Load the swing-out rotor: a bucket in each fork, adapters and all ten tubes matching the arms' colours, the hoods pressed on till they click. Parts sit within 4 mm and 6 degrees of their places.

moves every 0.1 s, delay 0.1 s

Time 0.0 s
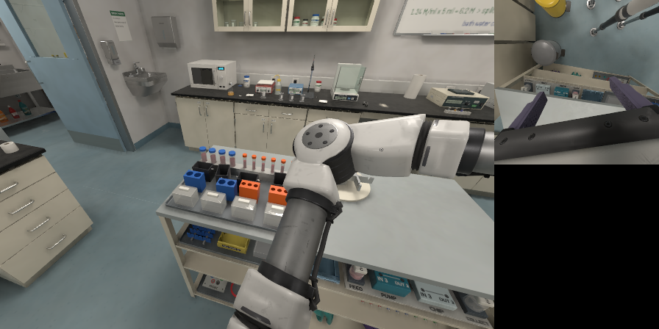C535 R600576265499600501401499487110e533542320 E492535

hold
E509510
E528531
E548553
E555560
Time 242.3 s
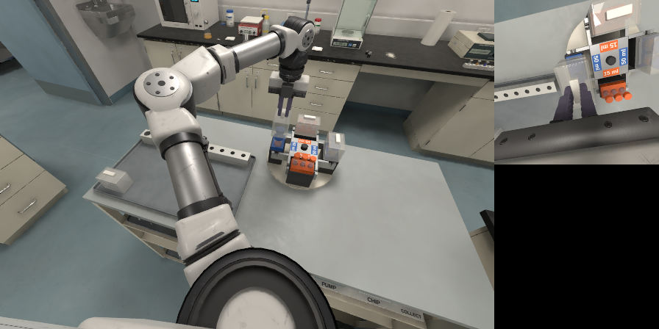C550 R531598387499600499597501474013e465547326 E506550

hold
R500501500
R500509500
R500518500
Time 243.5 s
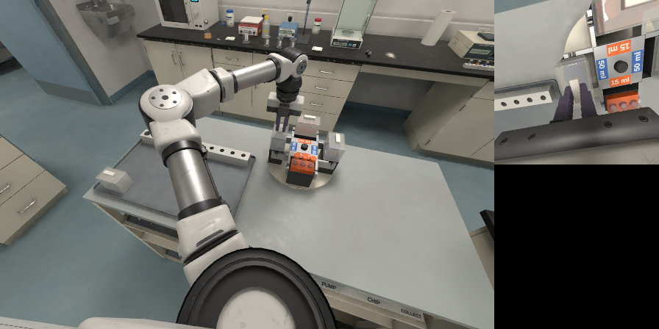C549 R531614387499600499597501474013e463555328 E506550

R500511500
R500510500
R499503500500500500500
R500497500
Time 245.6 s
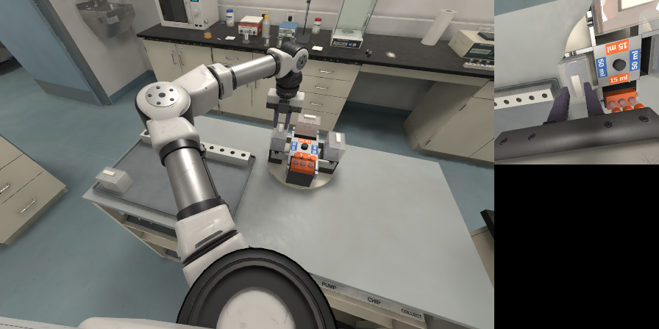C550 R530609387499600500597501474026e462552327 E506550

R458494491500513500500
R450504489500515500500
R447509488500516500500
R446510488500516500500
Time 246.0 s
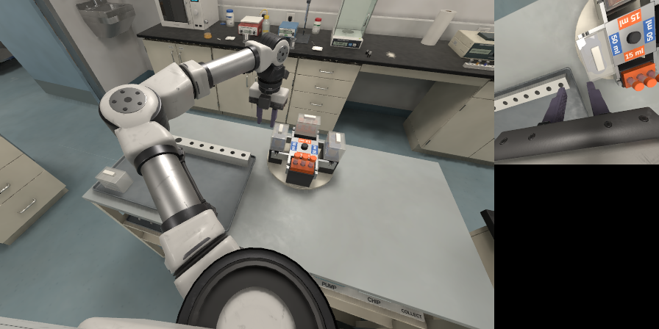C550 R514605383500600500590500457036e450551319 E506550

R446510488499516500500
R446509488499516501500
R447509488500516501500
R447509487500516500500
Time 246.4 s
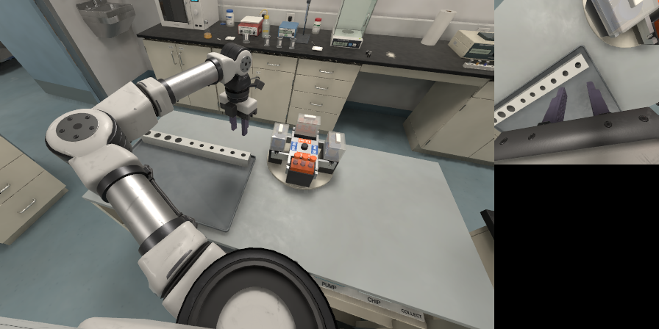C550 R494609378500600500579500439036e436555307 E506550

R446509487500516500500
R446509488500517500500
R447509488499517501500
R447509488499516501500
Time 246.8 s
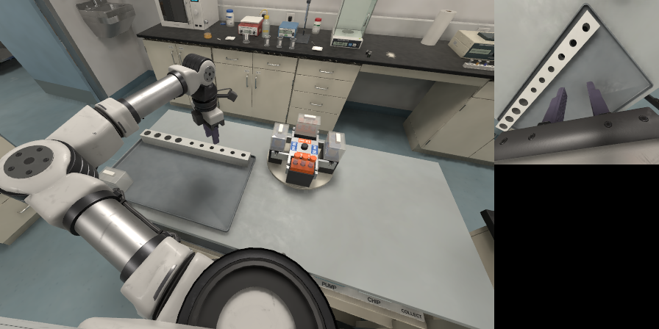C550 R468613372500600500560500420036e425559293 E506550

R447509488500516500500
R446509488500516500500
R446509488500516500500
R447509488500516501500
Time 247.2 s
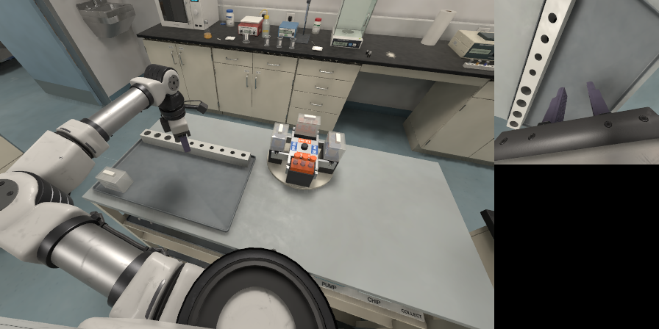C550 R448616368500600500542500409036e419563281 E506550

R447510487500516501500
R447510487500517500500
R446509488500517500500
R447509488500516501500
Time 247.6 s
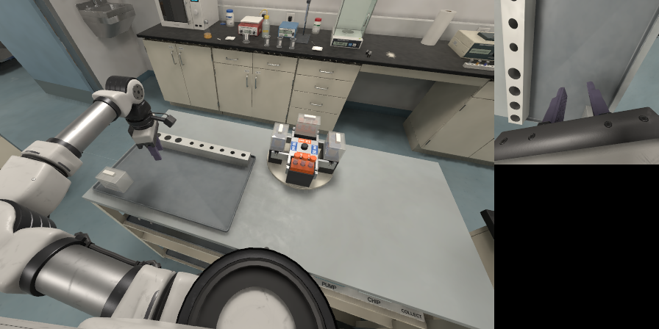C550 R422621362500600500516500401036e415567272 E506550

R447509487500516501500
R447509487500516500500
R447509488500516500500
R448509488500516501500
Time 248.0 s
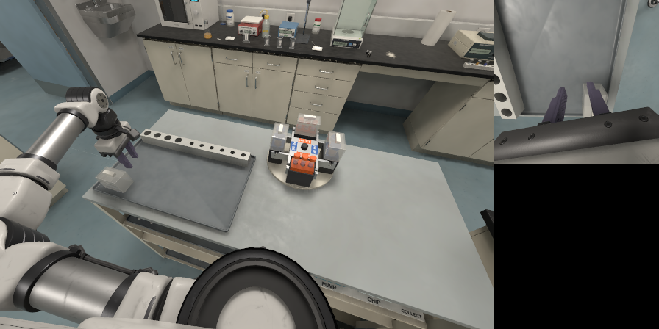C550 R400625357501600500492500400036e414570268 E506550

R456507490500514501500
R467505492499510501500
R483503496499506501500
R495501499
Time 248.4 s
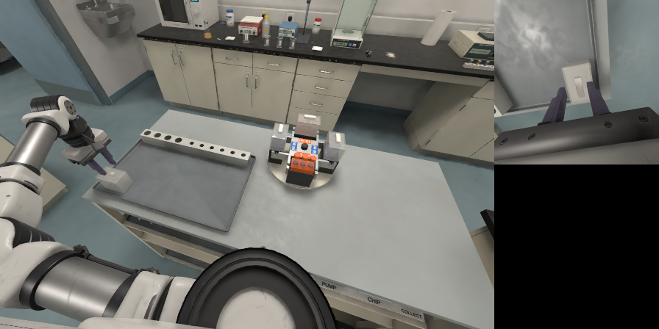C550 R381628352501600499472499404036e414571269 E506550

hold
hold
R500507501
R500515502501500500500
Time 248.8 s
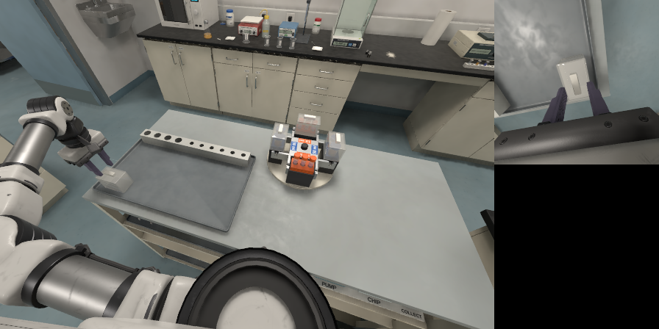C550 R379628352500600499470499405036e414571269 E506550

R501517502
R500514501
R500508500
hold
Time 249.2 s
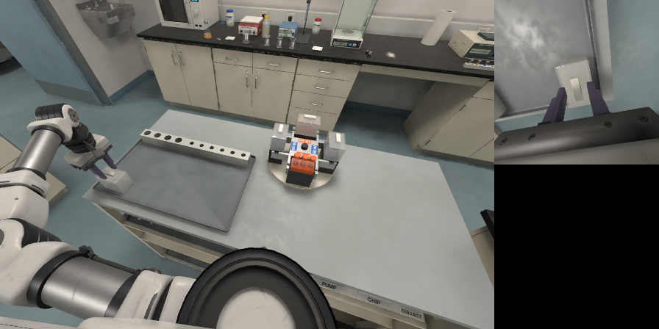C550 R380634353500600500470500405036e414575269 E506550

hold
R500500500500500500464
hold
hold
hold
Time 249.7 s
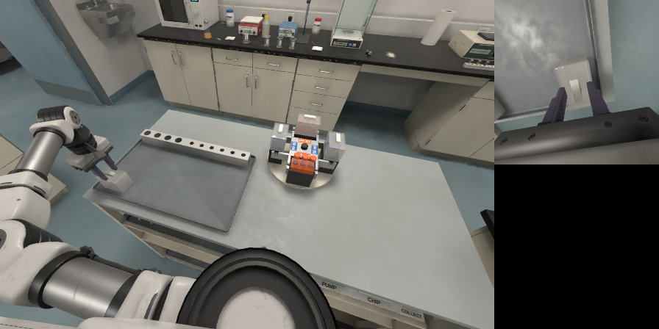C550 R380635352500600500470500405030e414575269 E506550

hold
hold
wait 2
R503487500
R508474500
